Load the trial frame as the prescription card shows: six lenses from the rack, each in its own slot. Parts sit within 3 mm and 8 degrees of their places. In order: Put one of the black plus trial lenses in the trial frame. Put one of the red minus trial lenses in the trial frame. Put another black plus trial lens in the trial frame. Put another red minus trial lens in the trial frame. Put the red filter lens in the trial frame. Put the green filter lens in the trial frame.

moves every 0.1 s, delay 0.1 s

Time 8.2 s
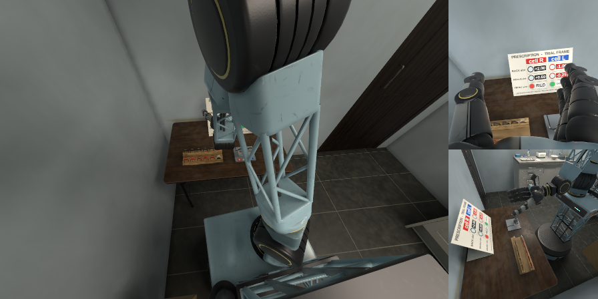C552 R492632414493529595599513503152t500408676i530590678m500590678r470590678e506509296

hold
R499501500t500503500i500497500m500497500r500497500
R498503500499500500500t500507500i500493500m500493500r500493500
R496506499t500510500i500490500m500490500r500490500
R494508499498500499500t500510499i500490499m500490499r500490499
R490512498496499499500t500509499i500490499m500490499r500490499
R488515498494499499500t500508500i500490500m500490500r500490500
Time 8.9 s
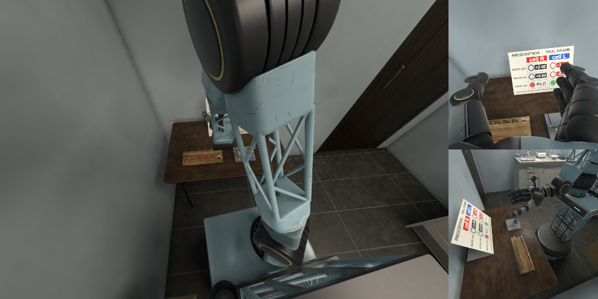C552 R490635414493531595599513503136t500419676i530578678m500578678r470578678e504511297

R486519498493499498500t500507500i500489500m500489500r500489500
R484522498492499497500t500507500i500489500m500489500r500489500
R483525497490499497500t500507500i500489500m500489500r500489500
R483525497488499497500t500507499i500489500m500489500r500489500
R483525497488499497500t500508499i500488500m500488500r500488500
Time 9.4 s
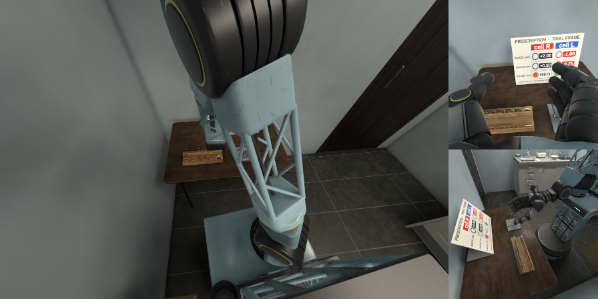C552 R482646412493544589600509503109t500429676i530562678m500562678r470562678e498513299

R483525498488499497500t500509499i500488500m500488500r500488500
R484525498488499497500t500510500i500488500m500488500r500488500
R485524498488499497500t500510500i500489500m500489500r500489500e484508502
R486524498488498497500t500510500i500488500m500488500r500488500e482509503
R485524498488498497500t500510500i500488500m500488500r500488500e482509504
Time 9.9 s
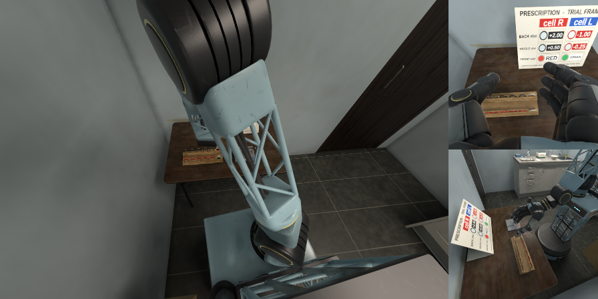C552 R474660411495562578600504503079t500442676i530544678m500544678r470544678e489517301

R487525499488499497500t500510500i500488500m500488500r500488500
R487526499488499497500t500511500i500488500m500488500r500488500
R486528499488498497500t500512500i500488500m500488500r500488500
R486529499488498497500t500512500i500490500m500490500r500490500
R488529499489499497500t500512500i500495500m500495500r500495500
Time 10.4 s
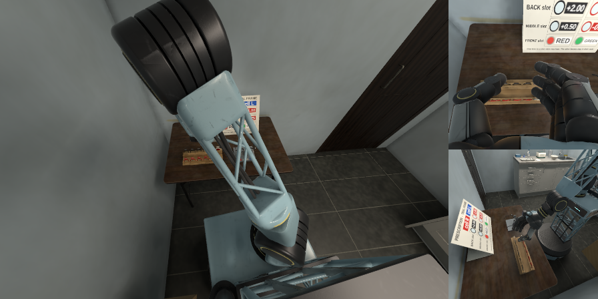C552 R467674410497577564600499506047t500457676i530527678m500527678r470527678e478525306

R489529499490499497500t500512500i500497500m500497500r500497500
R490527499492499498500t500512500i500498500m500498500r500498500
R492524500493499498500t500508500i500499500m500499500r500499500
R494520500t500505499i500496499m500496499r500496499
R496516499498500500500t500501500i500499500m500499500r500499500
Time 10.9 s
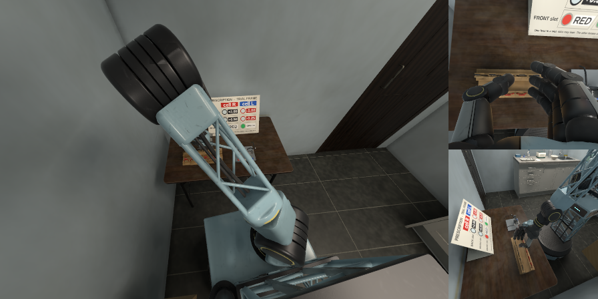C552 R462688409500586551600495508027t500472676i530522678m500522678r470522678e468534310

R498512499499500500500t500503500
R499508500t500503499i500499500m500499500r500499500
R498505500t500510497i500496499m500496499r500496499
Rt500502500i500501500m500501500r500501500
Rt500501500i500500499m500500499r500500499
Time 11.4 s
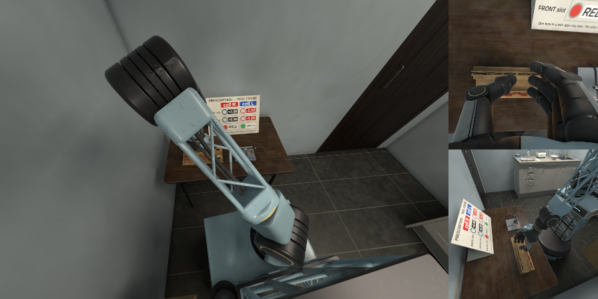C552 R461694409501586550600495508018t500477674i530519677m500519677r470519677e467536313

Rt500498502i500503501m500503501r500503501
hold
hold
hold
Re502495508
R500501500e502493513
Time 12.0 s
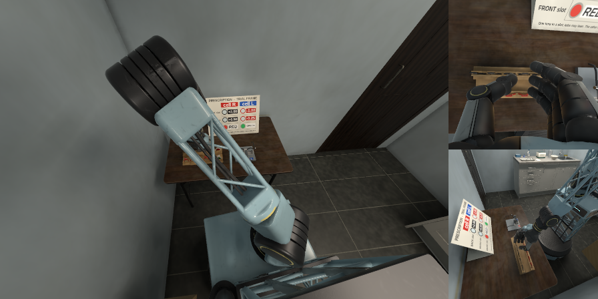C552 R461694409500586550600495508022t500476676i530521678m500521678r470521678e467536314

Re502492516
Re501492516
R501500499e501490517
Re500490519
Re501490520
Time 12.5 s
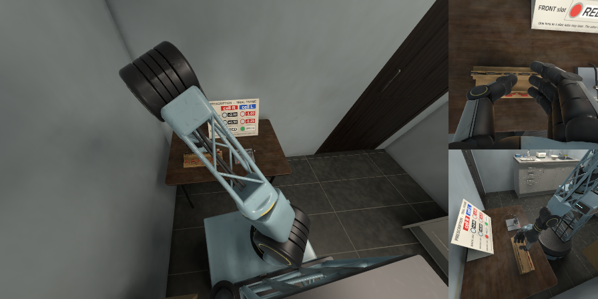C552 R461703409501586550600495508022t500476676i530521678m500521678r470521678e467541322

Re500491520
Re500492519
Re500492518
Re500493517
Re500493515
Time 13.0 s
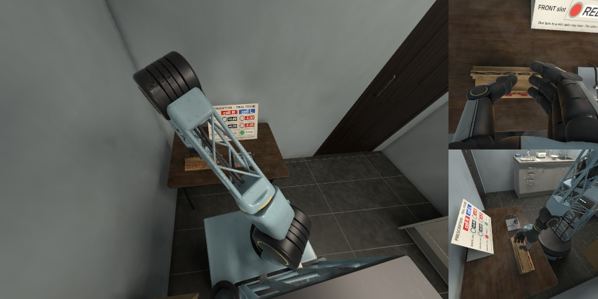C552 R461714409501586550600495508022t500476676i530521678m500521678r470521678e466548331

Re500495513
R500499500e500495510
Re500496508
hold
hold
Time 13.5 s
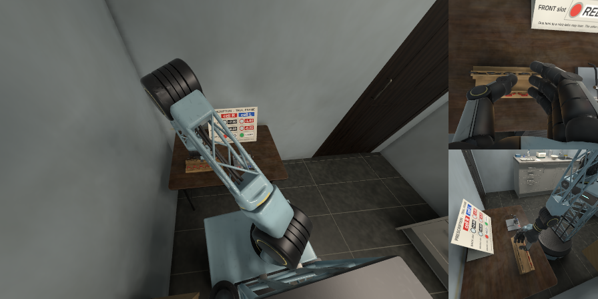C551 R460721409500586550600495508022t500476676i530521678m500521678r470521678e466552336

hold
hold
hold
R502502505
R504505509
R506514512500499501500
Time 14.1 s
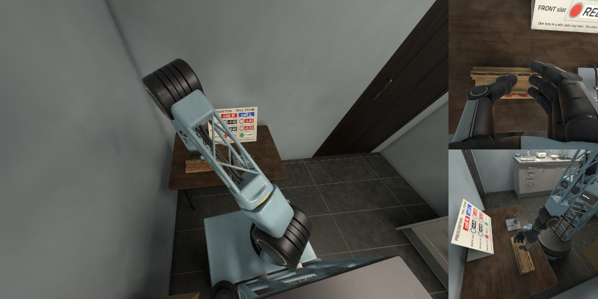C552 R461721411500586550600495508022t500476676i530521678m500521678r470521678e466553337

R505522510
R503525506
R500521502
R500515500
R501510500t500502500i500498500m500498500r500498500
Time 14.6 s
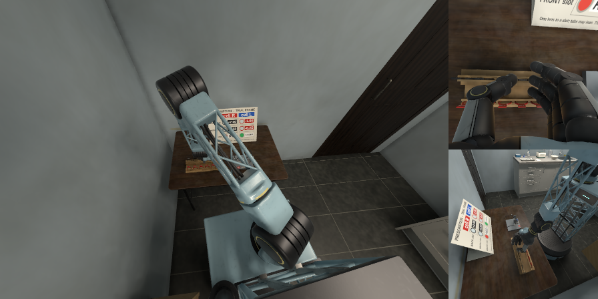C552 R462732414499586550600496508022t500476676i530521678m500521678r470521678e468561347

R500506500i500499500m500499500r500499500
Rt500503499i500498499m500498499r500498499
Rt500501500i500498500m500498500r500498500
Ri500499500m500499500r500499500
Rt500503499i500499500m500498500r500499500
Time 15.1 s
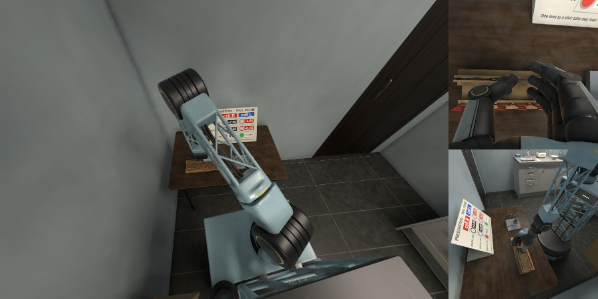C552 R462733414499586550600496509018t500478676i530519678m500519678r470519678e468563348

Rt500505498i500498499m500498499r500498499
hold
R500498500t500503499m500497499
R500493500
R501484499
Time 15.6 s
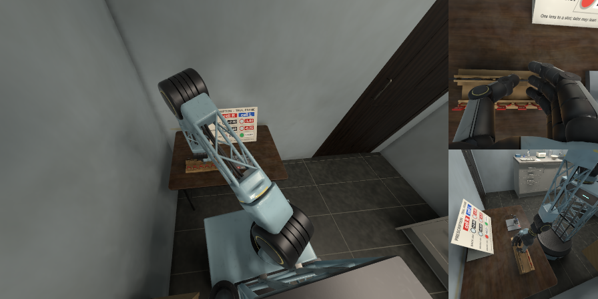C552 R462732414499586550600496509016t500480675i530518677m500520678r470518677e468562347

R502473499
R508464499e507470481
R521459498
R535461496t500502500
R547469495
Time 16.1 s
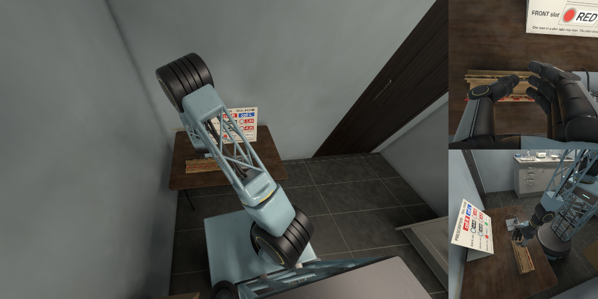C551 R470716413499586551600496509016t500480675i530517677m500520678r470517677e477547341

R552477495
R555485494
R557489494
R558493493499500500500
R558497493i500499500m500496499e548491513
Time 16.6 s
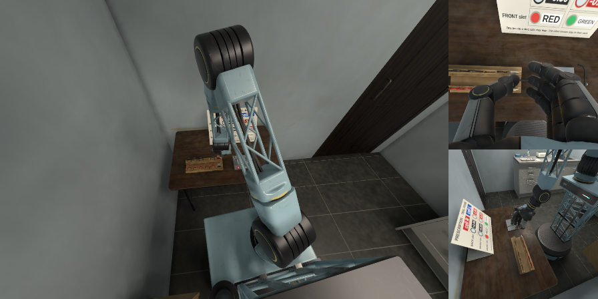C552 R498707410499586550600496509016t500480675i530517677m500520678r470517677e502536346

R558501493r500499500
R555504494
R548507495
R536509495t500503499
R523510497
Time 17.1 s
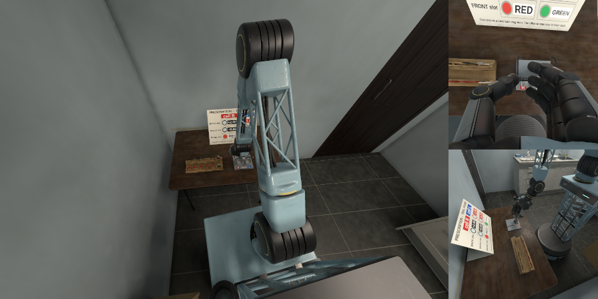C552 R524710407499587550600496509016t500480675i530517677m500519678r470517677e524536353

R512509498
hold
hold
hold
hold
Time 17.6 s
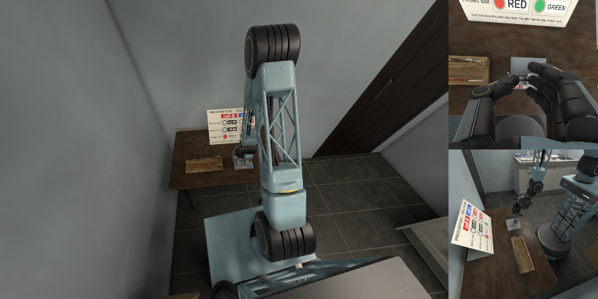C552 R527712406499587550600496509016t500480675i530517677m500519678r470517677e527538356

R499504502500501499500
R498509504500501498500
R497518503500501497500
R499524501500501497500
R500524500e483523516
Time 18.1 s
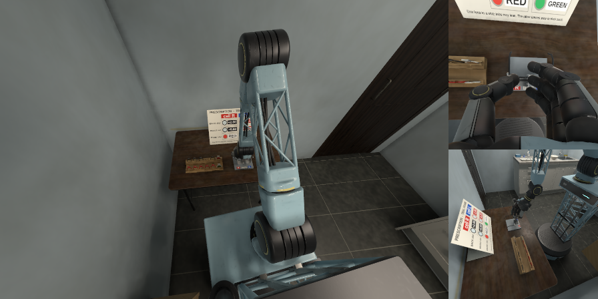C552 R526719407502587550599493507016t500480675i530517677m500519678r470517677e521544361

R500520500e489520514
R499515499e494515511
R500511499e498511509
R500508500e499508506
R500506500e500506504
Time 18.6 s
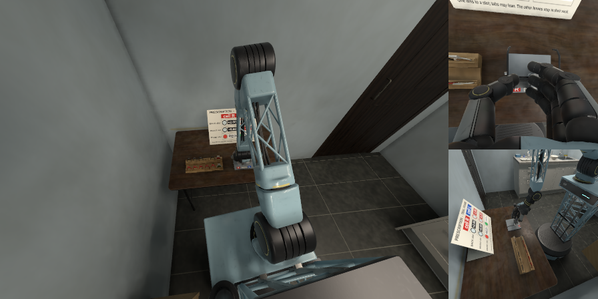C552 R526726407503587550599492507016t500480675i530517677m500519678r470517677e518551366

Re500503502
hold
hold
hold
Rt500502499m500497499
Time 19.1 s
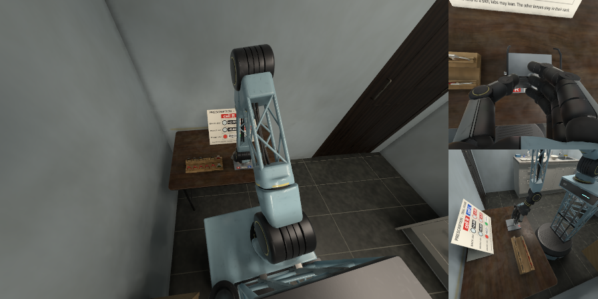C552 R526727407503587550599492507016t500480675i530517677m500519678r470516677e518552367

Rt500501500m500499500
Rt500499500m500501500
Ri500501500r500501500
Rt500499500i500502500m500501500r500502500
Rt500498500m500501500
Rt500497500i500504500m500503500r500504500
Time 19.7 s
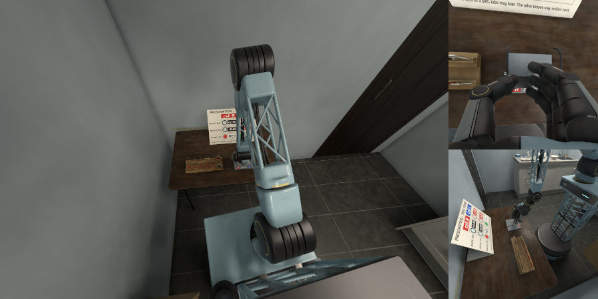C552 R526727407503587550599493507019t500479676i530518677m500521678r470517677e518552367

Rt500497500
Rr500504500
hold
R501499500t500499500r500503501
R501495500r500503501
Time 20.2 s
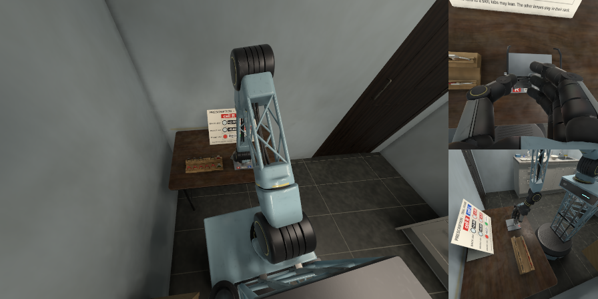C552 R526727407503587550599493507024t500476676i530521677m500524678r470521677e518552367

R499490500r500501501
R493483499i500501500
R484480497t500499500r500501500
R469482495i500502501
R456489494t500501501i500500501m500498500r500499501
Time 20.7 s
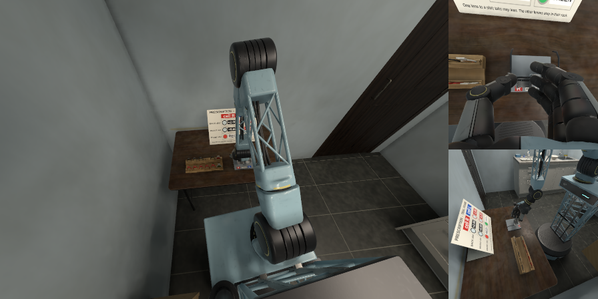C552 R522720407503586550599493507025t500475676i530522677m500524678r470523678e513545359

R448495493t500502499m500498499r500499500
R446498493500500500500t500501500m500498500r500500501
R446499492500500501500m500499500r500499500
R446501492
R446503493500499501500e457506479
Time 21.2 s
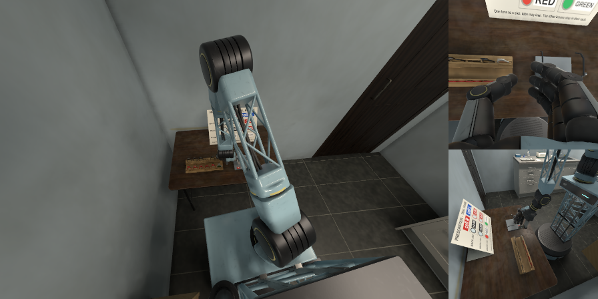C552 R495717403502587550600493507022t500476676i530522678m500522678r470522678e492544349

R447506492
R447508492500499501500
R448510492
R449513493
R452516493501500501500
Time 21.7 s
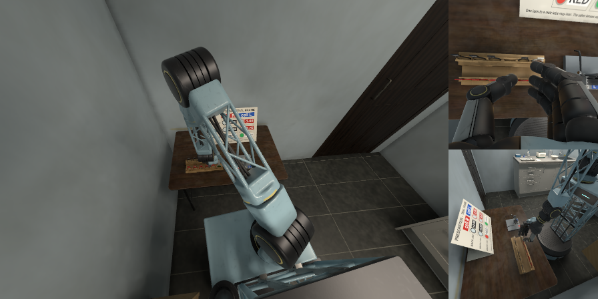C552 R468721399501587550600495508022t500476676i530522678m500522678r470522678e471550338

R461519494
R472521496
R484518498e483518499
R493513499e492512503
R499507499e498506504
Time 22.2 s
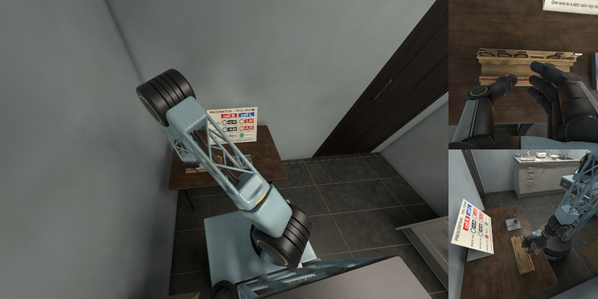C552 R453731396500586550600495508022t500476676i530522678m500522678r470522678e459560336

Re501502503
R500500500
hold
R500500500
R500504500
